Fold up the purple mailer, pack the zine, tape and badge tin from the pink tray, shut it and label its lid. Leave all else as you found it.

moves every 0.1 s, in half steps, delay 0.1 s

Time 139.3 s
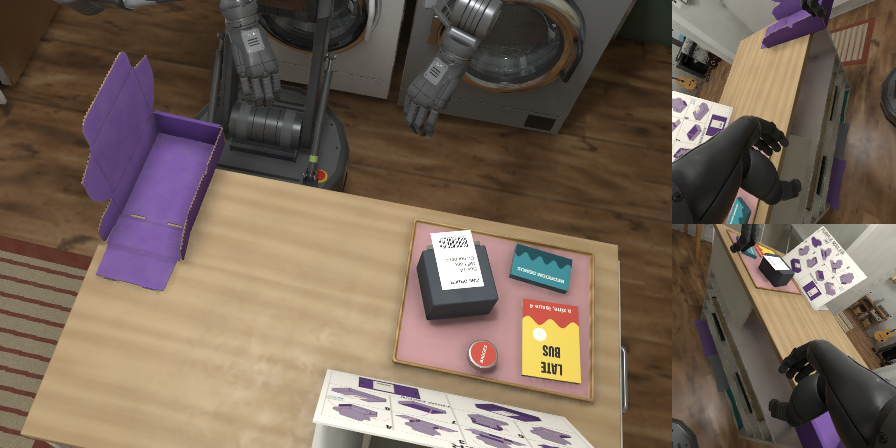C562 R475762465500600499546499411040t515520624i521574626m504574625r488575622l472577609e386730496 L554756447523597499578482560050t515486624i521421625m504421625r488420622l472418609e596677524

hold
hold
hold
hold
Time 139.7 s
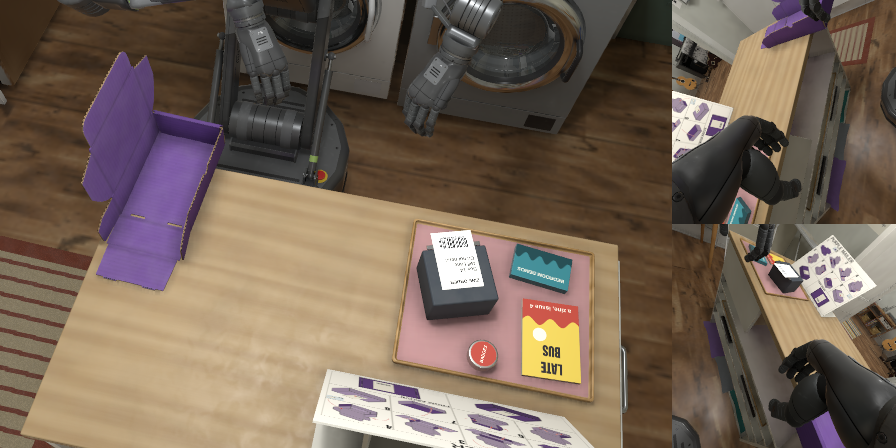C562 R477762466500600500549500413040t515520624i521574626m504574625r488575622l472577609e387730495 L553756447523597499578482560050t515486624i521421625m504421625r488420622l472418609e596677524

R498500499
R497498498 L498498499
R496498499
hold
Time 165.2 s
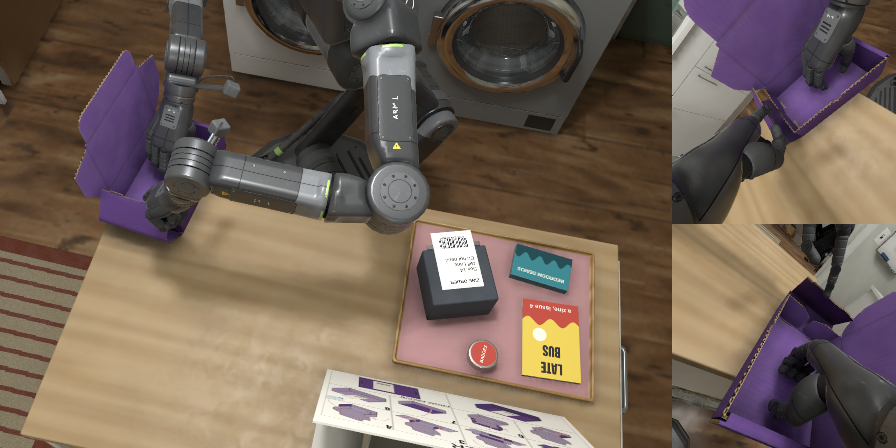C562 R432789438501600501464501407039t515520624i521574625m504574625r488575622l472577609e429759536 L444764387526596488588471462000t531417588i527356596m506460564r490463558l479462554e527719376

L470510434498528499500i500501501
R503524509 L469518435500528500500
R506526509508498498500i501506501m501500501 L467526439500528500500
R512526508508496498500 L467532439498526499500
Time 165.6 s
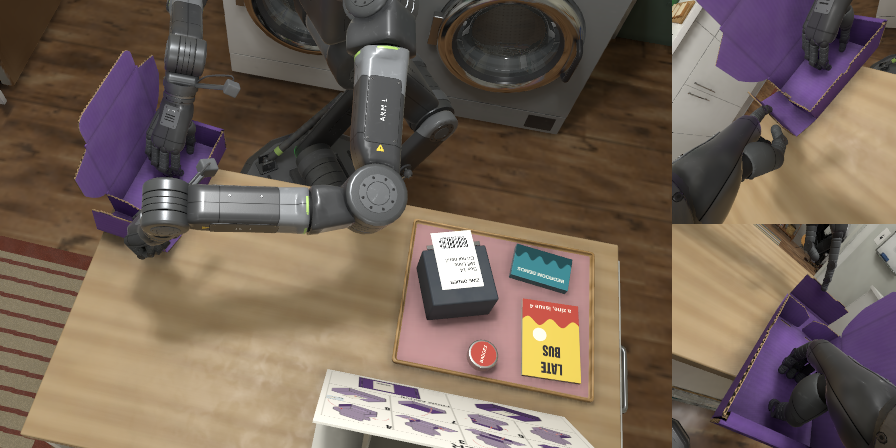C562 R432788438501600501464501407040t515520624i521574626m504575626r488575622l472577609e429759536 L438766373524596484578471445000t531417588i527357597m506460564r490463558l479462554e518721376

R516526509509494497500 L467532439497526501500
R520526509509492497500 L489522442501522503500i499500501
R524526507509492497500 L525508446504514505500i498500501
R524526507508492496500 L553496451506506509500
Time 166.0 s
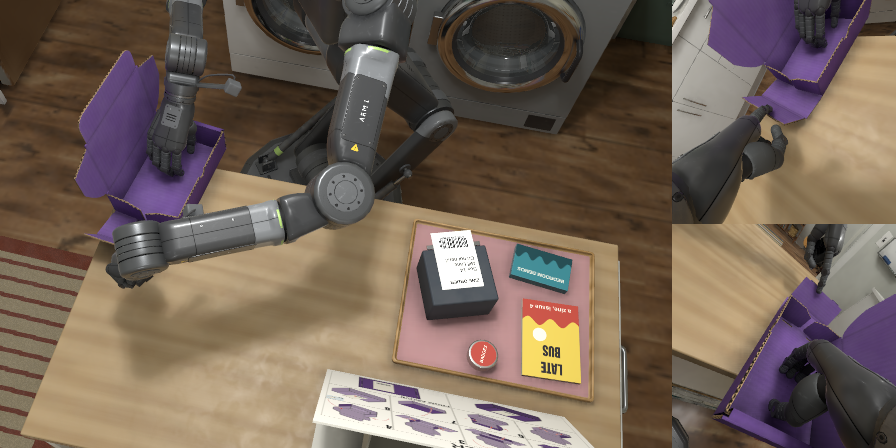C562 R433788438500600501467501406040t515520624i520575626m504574626r488575622l472577609e429759536 L432773361520596480567472432000t531417588i527356596m506460564r490463558l479462554e507723379

R523526509509494497500i502503500m500501500 L563494454508502510500i498500500
R518526510509494497500i503502500 L548496465507502507500i500496495e536486490
Ri503500500 L521498483i501497496
Ri503498500 Li502498498
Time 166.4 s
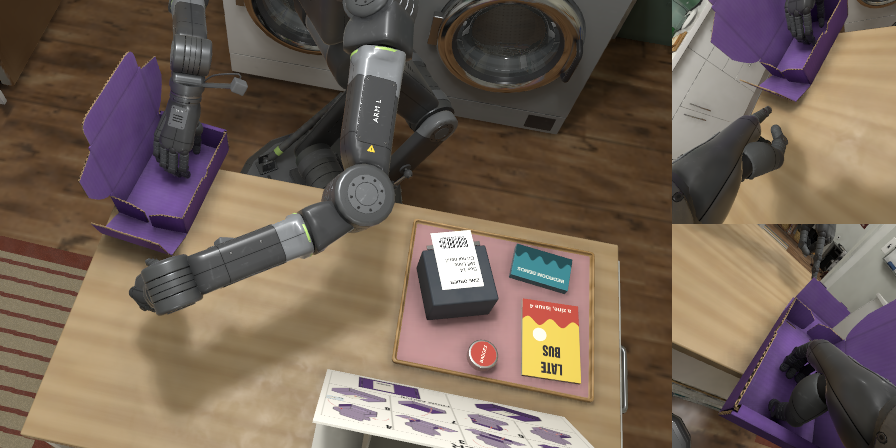C562 R436789438500600501470501404042t515520624i520579625m504574625r488575622l472577609e430759536 L443772351514598485567479428000t531417588i525355596m506460564r490463558l479462554e515721377

hold
Ri502497501 Li501501501
R506524509508500498500i502496501m499502501 L498496506502502501500t497519520i497523520m500502520r500503520l501504515
Ri502495501 L487492523513504509500t489564537i494553531m499472556r498478555l499492542
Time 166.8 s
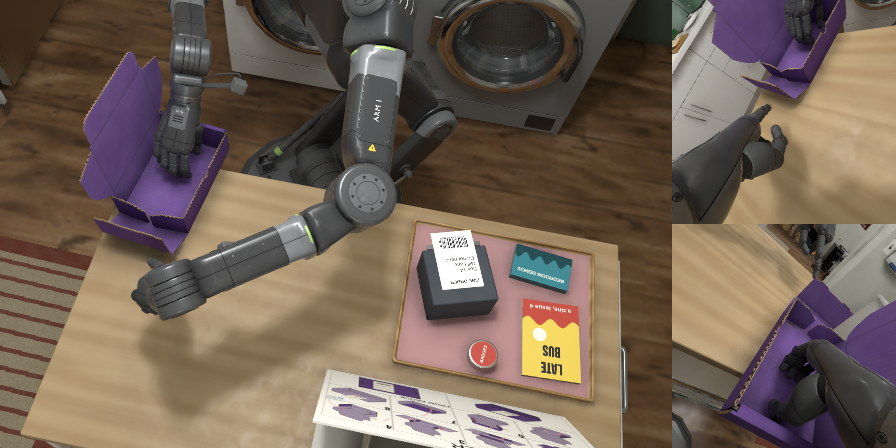C562 R436789437501600501471501404041t515520624i521579625m505574625r488575622l472577609e430759536 L443772351514598485567479428000t531417588i527354594m506460564r490463558l479462554e516720376

Ri501495501 L476490539523508516500t487567532i495543524m498451556r497452559l495465553
Ri501494500 L470488547530510520500t488557516i497522509m499449533r498445537l492442535
Ri501494500m500502500 L469486549530512520500t492540502i499501502m500467508r499460511l496449509
Ri501493500 L469486549530512520500m500481502r500480501
